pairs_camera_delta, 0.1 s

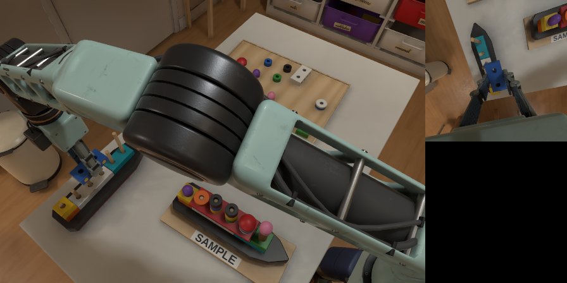R -280 47 684, 4 55 83, 82 46 -34, 37. Base. Camera 767, -2 -55 -83

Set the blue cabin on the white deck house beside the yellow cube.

position x=-38 y=+9 z=-2 rotation rx=+0.0 ry=-0.5 rz=+0.3 grip=-13
